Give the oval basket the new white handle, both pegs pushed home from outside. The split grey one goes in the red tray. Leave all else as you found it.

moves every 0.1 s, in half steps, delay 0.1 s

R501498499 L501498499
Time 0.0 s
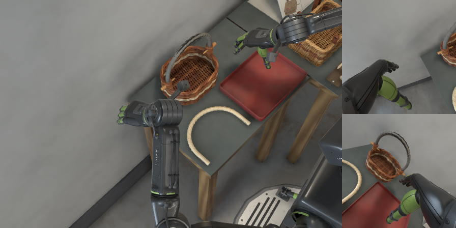C562 R555794455500600501418500557096t515488623i521606624m504606625r487607622l472604602e650727448 L470781391501600499582499443096t515512623i521394624m504394625r487393622l472396602e490768308

Lm500502500
Li498500500m500519499r500511501l500502501
Li496500500m500544485r500542494l502524507
Li495500500m501555462r502563467l506554496
Lm502541456r503551448l507561468
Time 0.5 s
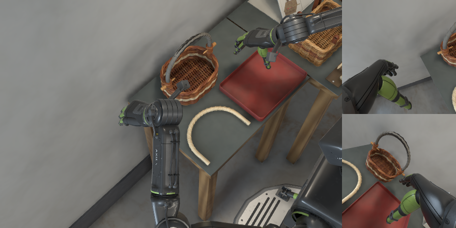C562 R555794456500600501418500557096t515488623i521606624m504606625r487607622l472604602e650727448 L470781391501600499582499443086t515512623i518395624m504428617r487422620l473411608e490768308

Li498500500m502518469l504538454
Lm501504487l502511463
Lm500501494l500500484
Lm500500495r500500495l501499495
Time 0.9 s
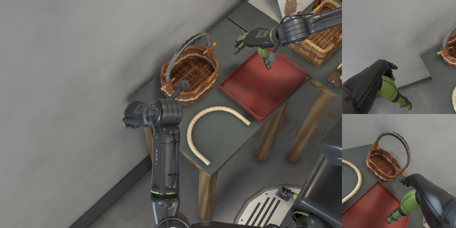C562 R555794456500600501418500557096t515488623i521606624m504606625r487607622l472604602e650727448 L470781391501600499582499443072t515512623i516395624m506456578r490460571l479461563e490768308

Rm500498500 Ll500500498
Ri498500500m500481499r500489501l500498501 Lr500500498
Ri496500500m500456485r500458494l502476507 Lr500499499
Ri495500500m502445462r502437467l506446496
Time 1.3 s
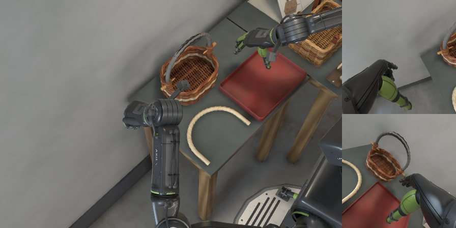C562 R555794456500600501418500557096t515488623i520606624m504594625r487600622l472602603e650727448 L470781391501600499582499443072t515512623i515395624m506456574r490460567l479461560e490768308

Rm502459456r503449447l507439468
Ri498500500m502482469r502476456l505461455
Rl501489465
Rm500499494r500500496l500501484
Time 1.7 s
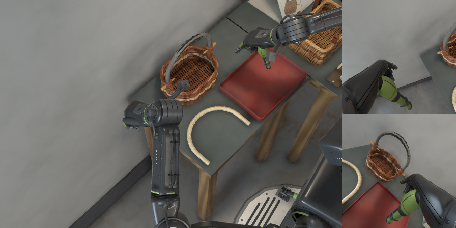C562 R555794456500600501418500557072t515488623i516604624m506544580r490539572l479538570e650727448 L470781391501600499582499443072t515512623i515395624m506456574r490459566l479461560e490768308

Rm500500495r500500498l500501494
Rr500501496l501500497
R503494503501502501500
R508492511500504503500r500500498
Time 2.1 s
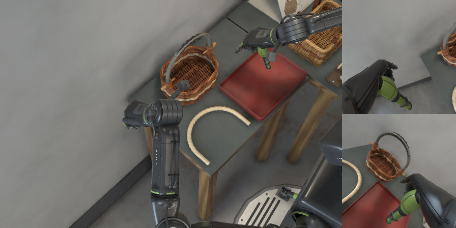C562 R555794456500600501418499557072t515488623i516605624m506544574r490540567l479539560e650727448 L470781391501600499582499443072t515512623i515395624m506456574r490459566l479461560e490768308

R514488520500506503500r500500499
R520484528501510504500e524506496
R524482535501512507500e530506493
R527480541500514508500e537512494
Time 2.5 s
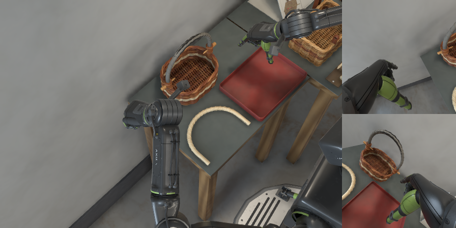C562 R558791461497600501422497562072t515488623i516605624m506544574r490540566l479539560e654729448 L470781391501600499582499443072t515512623i515395624m506456574r490459566l479461560e490768308

R533480547500516508500e540520497
R540480551500518508500e545526497
R544482552499520510500e548530497
R547486552497520511500e548534497
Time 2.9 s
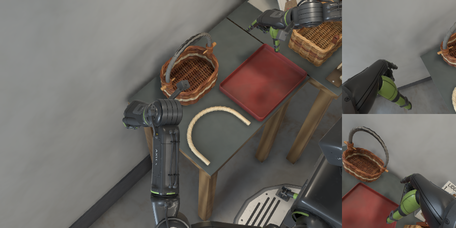C562 R566787472490599501430492571072t515488623i516605624m506544574r490540566l479539560e663733447 L470781391501600499582499443072t515512623i515395624m506456574r490459566l479461560e490768308

R547490549496520513500e548540497
R545496548494518514500e545548500
R544502547493516513500e541556504
R540510542490516513500e534558506
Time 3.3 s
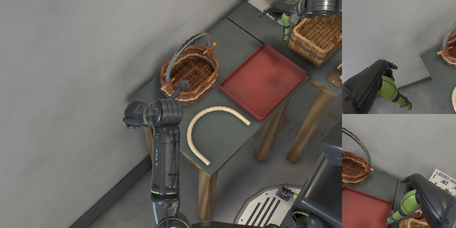C562 R575786483480598499442489581072t515488623i515605624m506544574r490540566l479539560e674743447 L470781391501600499582499443072t515512623i515395624m506456574r490459566l479461560e490768308

R531516537489514511500e528560508
R521522530489510511500e518564513
R511526523489508511500e510566516
R500528517487506510500e500566520
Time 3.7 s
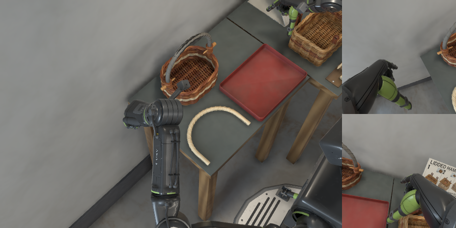C562 R581791491470595493451491587072t515488623i515605624m506544574r490540566l479539560e680756449 L470781391501600499582499443072t515512623i515395624m506456574r490459566l479461560e490768308

R487530513489502508500e492564523
R476530507490498507500e483560525
R466526500492494506500e475554528
R458520494494492503500e466544528
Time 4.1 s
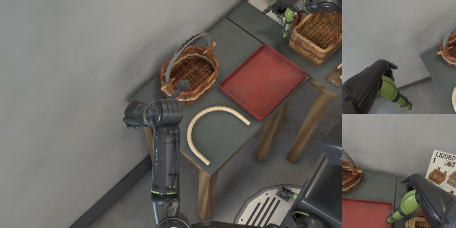C562 R578798493464592485452496587072t515488623i515605624m506544574r490540566l479539560e678770453 L470781391501600499582499443072t515512623i515395624m506456574r490459566l479461560e490768308

R452518489496492501500e460536528
R449512486497490500500e456530527
R445506484499488499500e453520527 Le501498501
R445500482501488499500
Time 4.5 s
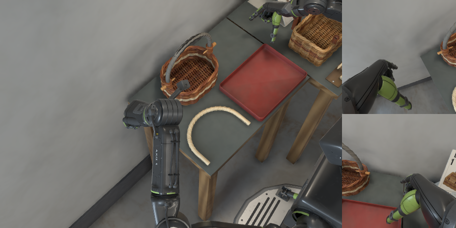C562 R567802491465591479445498584072t515488623i515605624m506544574r490540566l479539560e670779460 L470781391501600499582499443072t515512623i515395624m506456574r490459566l479461560e490768308

R446494480506488497500e452502523 Le501502501
R449494480506488494500e455492520 Le501498501
R453484482507490496500e453488518
R458484483508490494500e458486514 Le500498500
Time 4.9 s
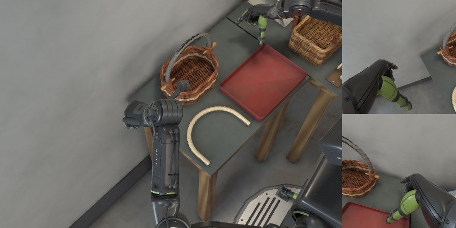C562 R555801488470593478438498578072t515488623i515605624m506544574r490540566l479539560e659779465 L470781391501600499582499443072t515512623i515395624m506456574r490459566l479461560e490768308

R463486486510492496500e462482510
R469484486510492496500e467482507
R473484487508494494500e467482507
R477484489508496494500e472482506
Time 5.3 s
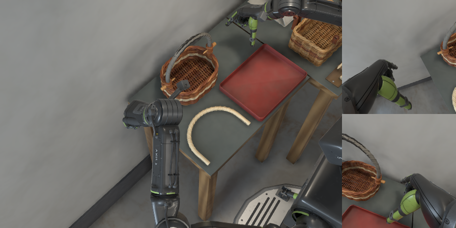C562 R548799485475595483433495574072t515488623i515605624m506544574r490540566l479539560e651776467 L470781391501600499582499443072t515512623i515395624m506456574r490459566l479461560e490768308

R483484492508496497500e483484503
R487488493506496497500e490488501
R492492494504498499500
R496494496
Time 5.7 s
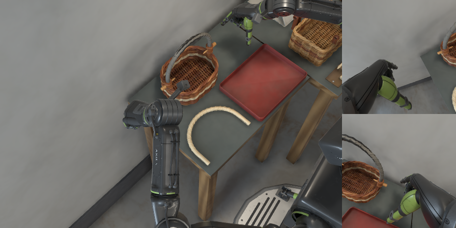C562 R544796484478597487430494572072t515488623i516605624m506544574r490540566l479539560e646772468 L470781391501600499582499443072t515512623i515395624m506456574r490459566l479461560e490768308

hold
R500496497
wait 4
R501496496
R501494496
R501494496
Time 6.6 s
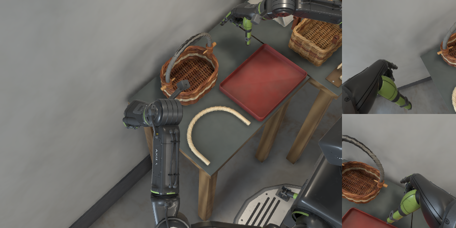C562 R544796484478597488431493572072t515488623i515605624m506544574r490540566l479539560e646772468 L470781391501600499582499443072t515512623i515395624m506456574r490459566l479461560e490768308

hold
hold
R500498497t500504501i500496501 L501500501501500499500t500496501i500504501
R499498499501500499500t500512501i500489501 L501504507503500497500t500488501i500511501
R496500499i500488501 L501508516504502493500i500512501
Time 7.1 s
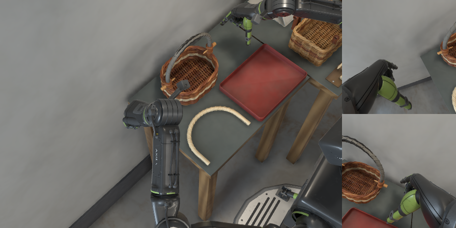C562 R544795484477597488431493572071t515489623i516604624m506544574r490540566l479539560e646772468 L470781391501600499582499443070t515511623i515396624m506456574r490459566l479461560e490768308

R494502500t500512499i500487495 L501514524506504489500t500488499i500514495
R493502499t500510494i500487488 L503518531507504487500t500490494i500513488
R493502499t500513487i500487483 L504520535508502486500t500487487i500513483
R492502500t501511484i501489487 L503520537507502484500t501489484i501510487
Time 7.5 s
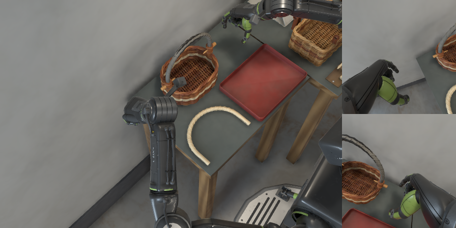C562 R542796484478597488430493572045t515505623i516585620m506544574r490540566l479539560e644772468 L471784397509600503580495441045t515495623i516415620m506456574r490459566l479461560e490770312

R492504500t501510488i501490494 L503520537507504484500t501490488i501510494
R492504500t501512494i501491499 L503522537510504484500t501488494i501509499
R493502499i501495500 L503522537510504484500i501505500
R493502499t500504499i500497500 L504522535508504486500t500496499i500503500
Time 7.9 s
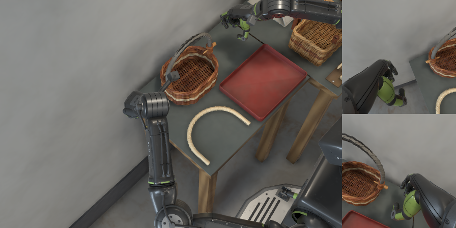C562 R540798485478597488430493572024t517519607i517571608m506544574r490540566l479539560e643772469 L472789405521597508578489439024t517481607i517429608m506456574r490459566l479461560e491774318

R492502500 L504520535508502486500
R492502500 L503520537510502484500
R492502500500498500500t500501500 L503522537508504483500t500499500
R493502499t500502499i500496498m500500499r500501499l500500499 L503522537507504484500t500498499i501504498m500500499r500500499l500500499
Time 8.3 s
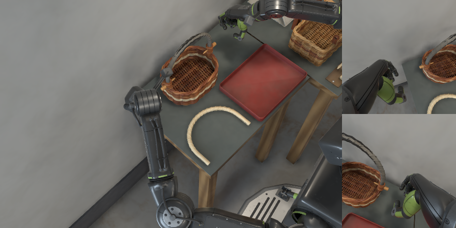C562 R539799485478597488430493572018t517523606i517569608m506544574r490540566l479539560e641772469 L473794414532594514575483436018t517477606i517431608m506456574r490459566l479461560e493777324

R493502499t500502500i500499500m501500500r500501500 L503522537508502486500t500498500i500501500m500500501r500501500l501500500
R492504500t501503499i501495499m500500499r500500499 L504520535508502486500t501497499i501504499m500500499r500500499l500500499
R490504499t501501501i500501501m500500501r500500501 L504520535508502486500t501499501i500498501m500500501r499500500l500500501
R487508499 L506522537508504489500
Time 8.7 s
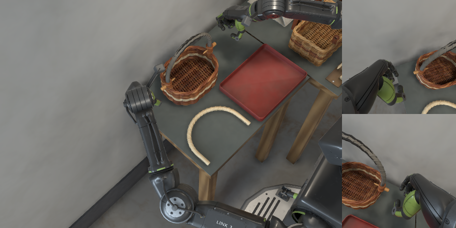C562 R537800486478597488430493571015t517526606i517566607m507544574r490540566l479539559e640773469 L474799423544588518571478433014t517474606i517433607m506456574r490460566l479461559e495780331

R483512497 L508522534506502492500i499498501
R476518496 L511522531
R473520496 L511522528501500499500r501500500l501500500
R473520496 L511520525
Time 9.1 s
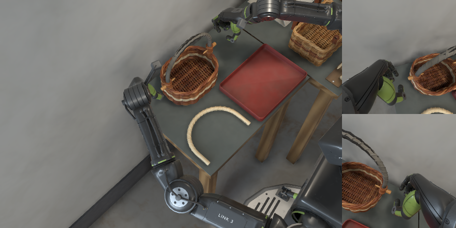C562 R533803486478597488430493571015t517526607i517568608m506544574r490540566l479539559e636773470 L476804431550584520568476431015t518474607i517432608m506456574r489460566l478461560e498782337

R476518496 L511516523
R483514494 L508510514
R492506497 L506506508
R497500497
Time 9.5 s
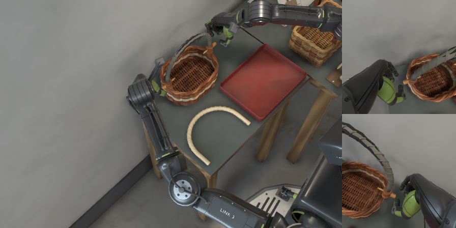C562 R528808485479597488430494571015t517526607i517568608m506544574r490540566l479539559e632775470 L478808436550584520568476431015t518474607i517432608m506456574r490460566l479461560e501783342

hold
hold
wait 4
L503496494
hold
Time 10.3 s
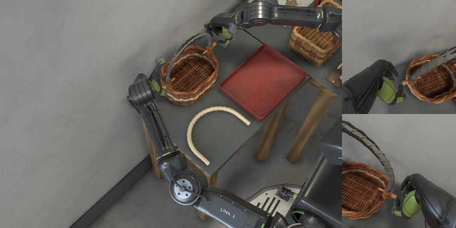C562 R527808485478597488430493571015t517526607i517568608m506544574r490540566l479539559e631775470 L478809437550584520568476431015t518474607i517432608m506456574r491460566l479461560e501783342

hold
L500496497
hold
R500498497 Lt500499500i500501500
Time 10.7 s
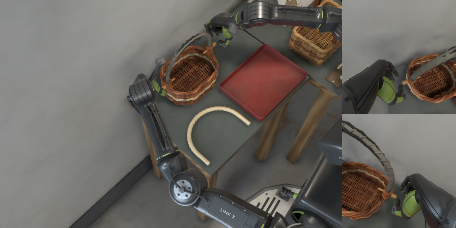C562 R527808485478597488430493571015t517526607i517568608m506544574r490540566l479539559e631775470 L479808437550584520568476431015t518474607i517432608m506456574r491460566l479461560e501783342

R499500496t500503499i500497499m500500499r500500499 L504500499t500497499i501503499m500500499r500500499l500500499
R496502493t500501500i500499500m500500499 L507502501t500499500i500501500m500500499r499500500
R493506490t500503499i500498499 L510506504t500498499i500502499r500500499
R493508490t500499500i500500501m500500501 L514508506t500501500i499500500m500500501r500500501
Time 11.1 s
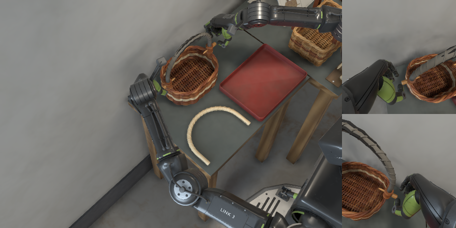C562 R527809485478597488430493571012t518528606i517566607m506543573r490540566l479539559e631775470 L479809437550584520568476431012t518472606i517434608m506456574r490460566l479461559e501783342

R494512492500502500500t500501499i500498499m500501500e492496500 L514512506t500499499i501502499m500500499r500500499
R494512492t500503499i501496499m500500497r500500497l500501498 L513512504t500497499i501505499m500500497r500500497l500500498
R494510494t500500501i500499500m500500501r500500501l500500501 L511510503t500496499l501500497
R499510496t500499501i500501501r500500501 L508510500t500501501i500499501m500500502r500500501l500500501
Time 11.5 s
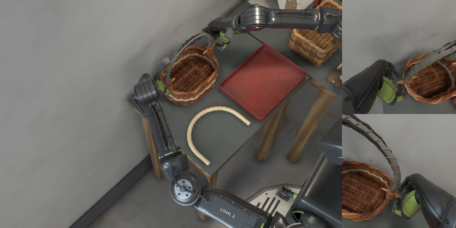C562 R525812483478597488430493571009t518530605i518564607m506544572r490540564l478539558e630775470 L482812439550584520568476431009t518470605i518437607m506456572r490460564l479461558e501785342

R500504497m500500502 L506504500t500502501i499497501m500500502l500500502
R500502497 L503502497m500500502
Lm500500501r500500501
hold
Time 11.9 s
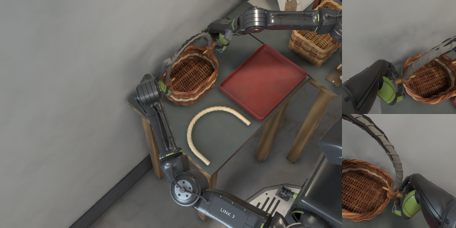C562 R525813483478597488430493572012t517528606i518565608m506544574r490540566l478539560e630776470 L483813439550584520568476431011t518471606i517435608m506457573r490460565l479461559e502786342

Rt500505500i500495500 Lt500495500i501505500
hold
Ri500495500
Rt500502500i501495500 Lt500498500i500505500
Ri501495500 Li500505500
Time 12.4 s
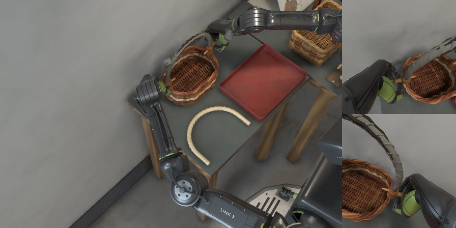C562 R525813483478597488430493572005t518532607i518561608m506543574r490540566l478539560e629776470 L483813439550584520568476431004t518467606i518439608m506457574r490460566l479461559e501787342

Rt500502500i501495500 Lt500498500i500505500
Rt500499499i500499499l501500499 Lt500501499i500501499
Rt500502498i500497498m500500498r500500498l501501498 Lt500498498i500502498m500500498r500500498l500499498
Rt501504497i501496497m500500497r500500497l501500497 Lt501496497i501503497m500500497r500500497l501500497
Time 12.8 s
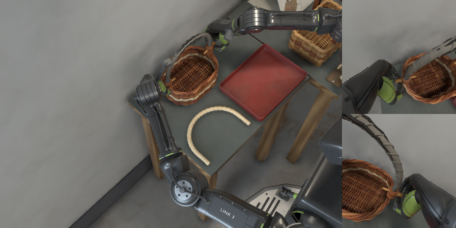C562 R525813483478597488430493572003t517533607i519558609m506543574r490540566l479539560e629776470 L483813439550584520568476431002t518467607i518442608m506457574r490460566l479461559e501786342

Rm500500497r500500497 Li501504498m500500497l501500497
Rt501505499i501495498m500500497r500500497l501500497 Lt500496499m500500497r500500497l501499498
Rt500504499m500500497r500500497 Li501505499m500500497r500500497l501500498
Rm500500497r500500497l500500498 Lt500496499m500500497l500500498
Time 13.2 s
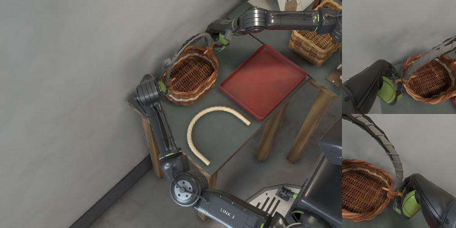C562 R525813483478597488430493572002t518534606i519557608m506544571r490540563l479539557e629776470 L483813439550584520568476431001t518466605i519443607m506457571r490460563l479461556e501787342

Rm500500497r500500497l500500498 Lt500495498m500500497r500500497l500500498
hold
R503498500m500500497r500501497l500501498 L497498494i500505497m500500497r500499497l500499498
R507498504 L493498490
